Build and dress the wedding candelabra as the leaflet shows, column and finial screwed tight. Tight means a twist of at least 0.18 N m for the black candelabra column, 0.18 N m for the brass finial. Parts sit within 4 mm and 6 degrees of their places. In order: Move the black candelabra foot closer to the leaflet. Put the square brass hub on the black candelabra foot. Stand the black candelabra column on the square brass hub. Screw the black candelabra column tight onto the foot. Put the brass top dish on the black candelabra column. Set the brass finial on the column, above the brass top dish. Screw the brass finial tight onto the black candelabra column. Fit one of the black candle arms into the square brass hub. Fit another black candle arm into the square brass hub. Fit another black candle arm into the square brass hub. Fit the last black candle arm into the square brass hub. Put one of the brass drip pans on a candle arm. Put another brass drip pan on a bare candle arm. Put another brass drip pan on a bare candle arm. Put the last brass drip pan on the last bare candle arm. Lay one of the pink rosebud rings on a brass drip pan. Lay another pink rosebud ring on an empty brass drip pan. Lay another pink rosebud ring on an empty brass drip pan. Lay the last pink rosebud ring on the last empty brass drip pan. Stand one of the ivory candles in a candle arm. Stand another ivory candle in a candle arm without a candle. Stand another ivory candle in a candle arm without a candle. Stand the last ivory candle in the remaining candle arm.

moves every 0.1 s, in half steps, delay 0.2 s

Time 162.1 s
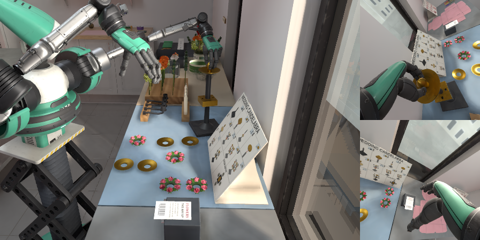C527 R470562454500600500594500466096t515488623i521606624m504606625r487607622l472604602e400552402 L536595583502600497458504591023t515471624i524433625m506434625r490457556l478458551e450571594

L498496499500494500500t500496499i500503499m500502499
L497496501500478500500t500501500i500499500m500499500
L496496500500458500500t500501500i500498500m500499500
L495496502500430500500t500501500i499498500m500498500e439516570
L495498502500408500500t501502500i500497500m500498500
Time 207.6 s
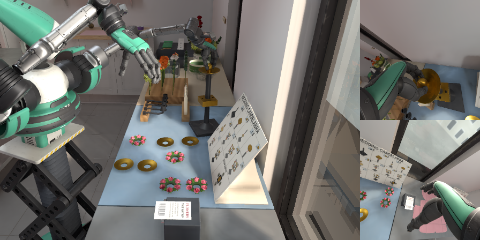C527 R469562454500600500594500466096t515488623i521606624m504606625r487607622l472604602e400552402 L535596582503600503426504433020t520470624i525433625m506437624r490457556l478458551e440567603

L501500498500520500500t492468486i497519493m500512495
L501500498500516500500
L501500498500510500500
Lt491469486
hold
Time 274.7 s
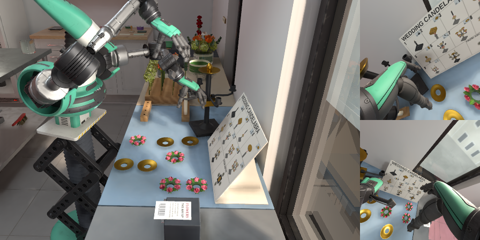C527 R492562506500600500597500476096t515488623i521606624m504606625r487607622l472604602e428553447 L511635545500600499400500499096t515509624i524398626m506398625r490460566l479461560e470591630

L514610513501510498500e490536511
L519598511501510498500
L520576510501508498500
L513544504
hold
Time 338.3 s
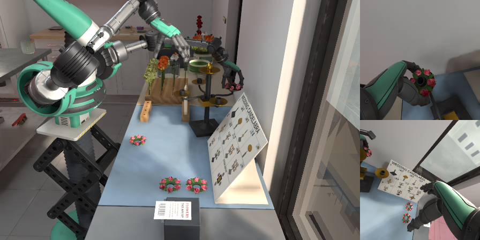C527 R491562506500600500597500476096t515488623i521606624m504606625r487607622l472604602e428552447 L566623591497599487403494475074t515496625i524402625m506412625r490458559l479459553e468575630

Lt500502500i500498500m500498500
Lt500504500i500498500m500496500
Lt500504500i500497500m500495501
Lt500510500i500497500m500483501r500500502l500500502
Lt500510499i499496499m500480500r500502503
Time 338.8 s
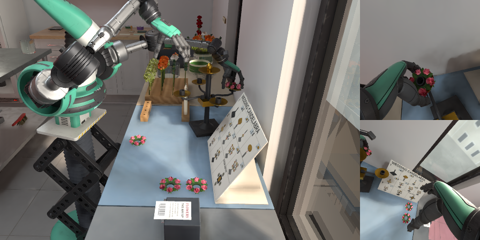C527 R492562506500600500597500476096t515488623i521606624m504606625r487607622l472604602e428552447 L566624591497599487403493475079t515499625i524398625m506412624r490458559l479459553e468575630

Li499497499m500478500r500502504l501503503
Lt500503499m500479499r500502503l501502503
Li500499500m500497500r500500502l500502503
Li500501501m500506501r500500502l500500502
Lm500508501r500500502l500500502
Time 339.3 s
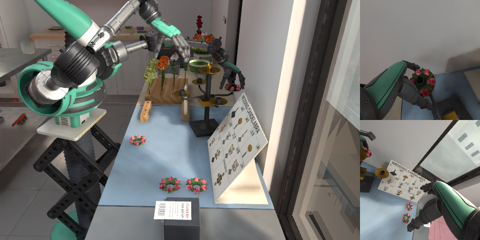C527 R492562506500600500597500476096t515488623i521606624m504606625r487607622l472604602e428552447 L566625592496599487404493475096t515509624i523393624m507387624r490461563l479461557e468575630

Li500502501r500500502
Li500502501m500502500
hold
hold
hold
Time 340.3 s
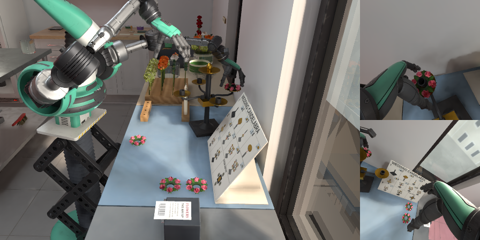C527 R492562506500600500597500476096t515488623i521606624m504606625r487607622l472604602e428552447 L566620591496599487404493475096t515510624i524397625m506396625r490460566l479461559e468574630

L477464402504504497500e508468461
L454478399504506497500
L440490404503508499500
L436502408503510499500
L436512408503512499500e501486485
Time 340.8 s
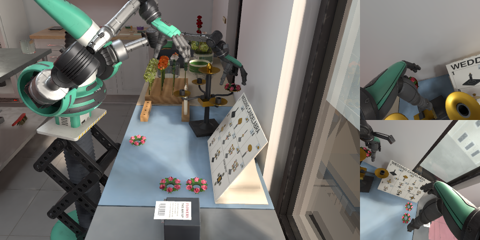C527 R492562506500600500597500476096t515488623i521606624m504606625r487607622l472604602e428552447 L562611568497599489403495478096t515510624i524396625m506396625r490460566l479461559e471568620

L434520408503514499500e503488481
L435524410503516499500e504490478
L435532410503518499500
L439534410503520499500
L442540409503522499500
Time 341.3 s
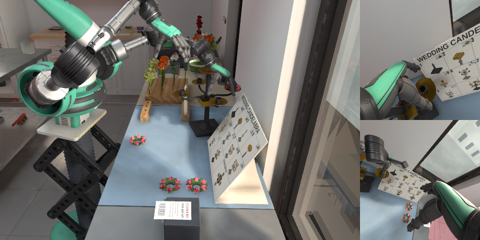C527 R492562506500600500597500476096t515488623i521606624m504606625r487607622l472604602e428552447 L545615545497600492401496490096t515510624i524396625m506396625r490460566l479461559e471565616

L444542410501522498500e510504461
L447546409501524498500
L449546408501528498500
L452548407501530498500
L455548406501532498500e510520443
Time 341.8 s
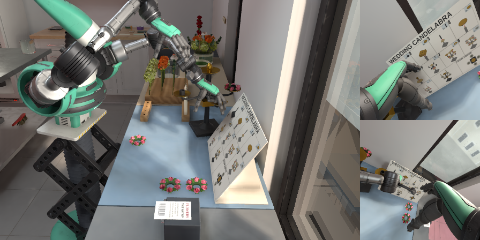C527 R492562506500600500597500476096t515488623i521606624m504606625r487607622l472604602e428552447 L530626521497600495401498510096t515510624i524396625m506396625r490460566l479461559e474566606

L459550406501532498500e508522439
L461550407502534496500e506522434
L463552406501536498500e502530436
L466546405499538497500
L470550407499540497500
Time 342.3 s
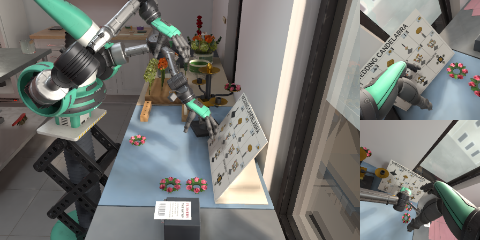C527 R492562506500600500597500476096t515488623i521606624m504606625r487607622l472604602e428552447 L519639497498600498408499539096t515510624i524396625m506396625r490460566l479461559e476572590

L475548410497540496500
L481548415499540497500
L489548419499538497500
L501552429497538496500e481574444
L515556447497538496500e476588453
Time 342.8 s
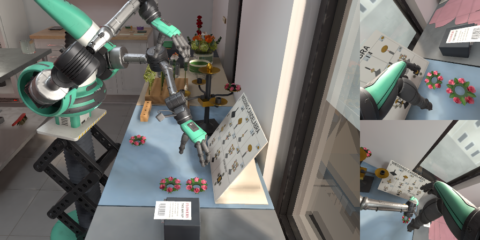C527 R492562506500600500597500476096t515488623i521606624m504606625r487607622l472604602e428552447 L513652473499600499427500569096t515510624i524396625m506396625r490460566l479461559e475584573

L531554482497534496500e483580476
L537544511497528496500e490558497
L528526520498516499500e498534508
L511506510498506499500
hold
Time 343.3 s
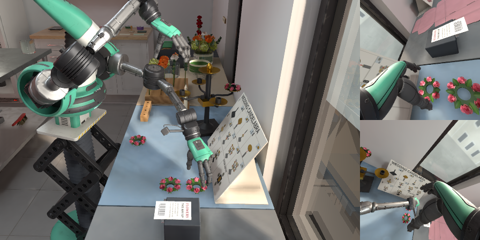C527 R492562506500600500597500476096t515488623i521606624m504606625r487607622l472604602e428552447 L518665466501600498451502587096t515510624i524396625m506396625r490460566l479461559e470602563

hold
hold
hold
hold
L499514502
L496530503
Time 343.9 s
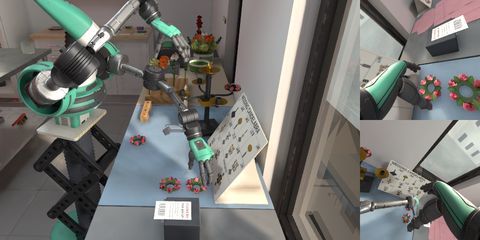C527 R492562506500600500597500476096t515488623i521606624m504606625r487607622l472604602e428552447 L519665466501600497451503587096t515510624i524396625m506396625r490460566l479461559e471603564

L495542502
L497544501
L500538500
L500528500
L498514499
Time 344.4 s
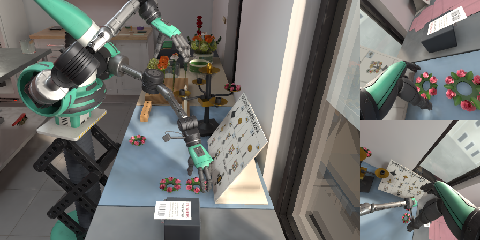C527 R492562506500600500597500476096t515488623i521606624m504606625r487607622l472604602e428552447 L518674467501600497451503587096t515510624i524396625m506396625r490460566l479461559e469608563

hold
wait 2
Lt500492501i500506500m500505500
Lt500486501i500511500m500511500
Lt500486501i500512500m500512500
Lt500489500i500511500m500512500
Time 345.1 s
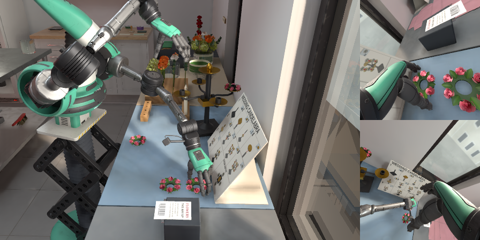C527 R492562506500600500597500476096t515488623i521606624m504606625r487607622l472604602e428552447 L518676467501600497451503587096t515508624i524398625m506397625r490460566l479461559e468609562

Lt500501500i500501500m500503500
Lt500496500i499502500m500499500r500499499l500500499
Lt500493501m500498500r500500497l501500498
Li499503501m500501500l501500497
Li499504501r500500497
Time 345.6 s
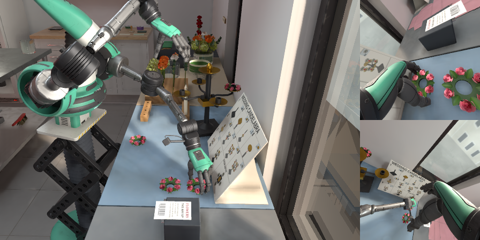C527 R492562506500600500597500476096t515488623i521606624m504606625r487607622l472604602e428552447 L518676467501600497451503587076t515499624i524408625m506407625r490460565l478461559e468609562

Lt501495500i499506501m500503500r500500497l500500497
Ll500499498
Lr500499498
hold
L500492500i500504500r500499499l500499499
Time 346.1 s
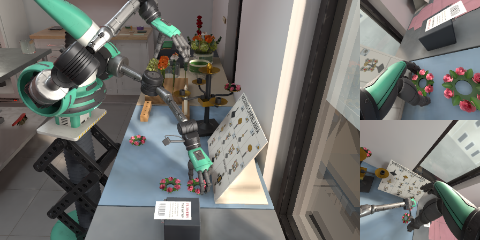C527 R492562506500600500597500476096t515488623i521606624m504606625r487607622l472604602e428552447 L518676467501600497451503587075t515497625i524408626m506407625r490460561l479461555e468609562

L501478503
L500462518
L497452543
L493446568e542462592
L490440584e538456605
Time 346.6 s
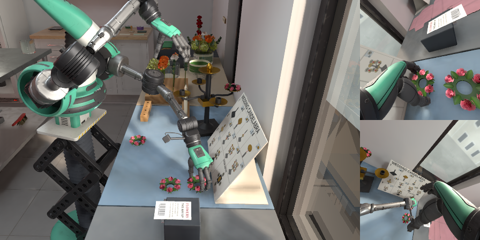C527 R492562506500600500597500476096t515488623i521606624m504606625r487607622l472604602e428552447 L518672468502600497451503587075t515497624i524408625m506407625r490459560l478459554e470607565

L487436594
L486436596502502501500
L485438595
L483436594
L483436594e491464600
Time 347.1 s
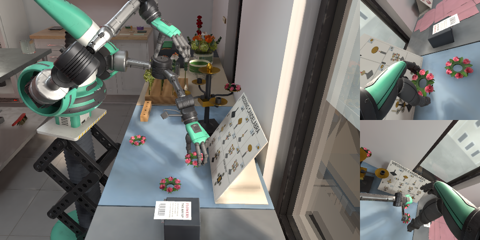C527 R492562506500600500597500476096t515488623i521606624m504606625r487607622l472604602e428552447 L515658489502600497452503587075t515497624i524408625m506407625r490459560l478459554e478598591

L483438594e484464597
L483438594e477470593
L483438594500500500500e469476590
L483438594e463478589
L484438597e458482586
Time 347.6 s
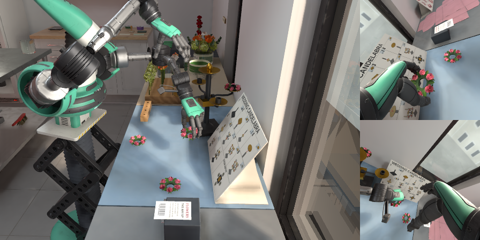C527 R492562506500600500597500476096t515488623i521606624m504606625r487607622l472604602e428552447 L511642513502600497452503587075t515497624i524408625m506407625r490459560l478459554e475590617

L484440597e453486582
L486440596e450486576
L486440596e447488568
L486440596e441488567
L488440597t499494500i499504500m501501499r500499499
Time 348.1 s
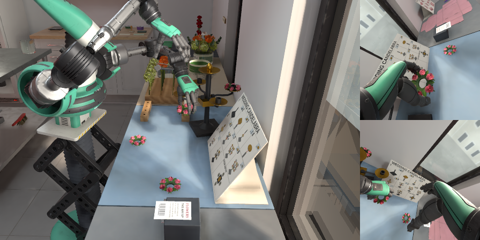C527 R492562506500600500597500476096t515488623i521606624m504606625r487607622l472604602e428553447 L507625540502600496451504587075t515497624i524408625m506407625r490459560l478459554e461585642

L491444600
L494446599
L497446601
L502448601499498502500
L507450604t501494501m501502501
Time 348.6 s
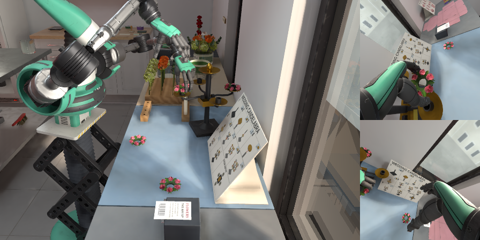C527 R492562506500600500597500476096t515488623i521606624m504606625r487607622l472604602e427552447 L504611562502600496451504587075t514497624i524408625m506407625r490458559l478459554e448584654

L512456604
L520462605
L531472604
L544484602
L558502591502498501500
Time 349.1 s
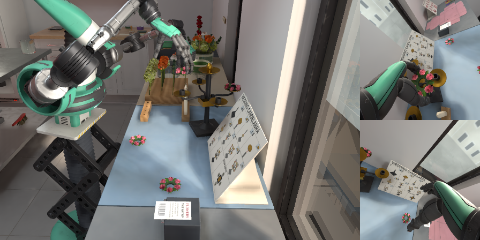C527 R492562506500600500597500476096t515488623i521606624m504606625r487607622l472604602e427552447 L507599592502600495450505587075t514497625i524408625m507407625r490458559l478459554e435585662

L570518579
L580534564500498500500t502494500m500502500
L587546549
L583550534
L574548523501498498500e543498476
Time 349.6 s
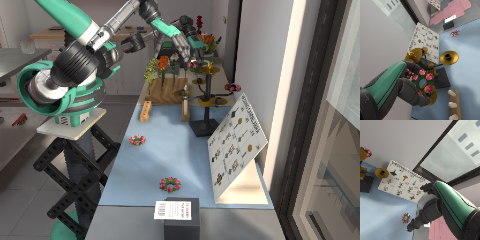C527 R492562506500600500597500476096t515488623i521606624m504606625r487607622l472604602e427552447 L524603613501600495449505586075t515497625i524408625m507407625r490458559l478459554e441585659

L552536512
L525516503
hold
hold
hold
